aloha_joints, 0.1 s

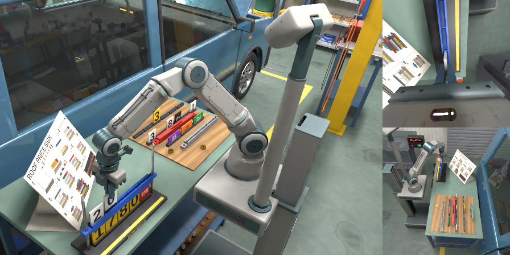R joints -38 39 30 89 -22 57 -15, 355 478 1040, 0 0 -100, -100 2 0, 5. Torso joints 600. Base. Camera -256 1067 1905, 40 -72 -56, -84 -53 9
[-0.669, 0.685, 0.517, 1.560, -0.383, 0.997, -0.257, 0.04, 0.600, 0.000, 0.000, 0.000]

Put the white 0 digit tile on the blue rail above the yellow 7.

[-0.673, 0.689, 0.515, 1.556, -0.385, 0.997, -0.255, 0.06, 0.600, 0.000, 0.000, 0.000]
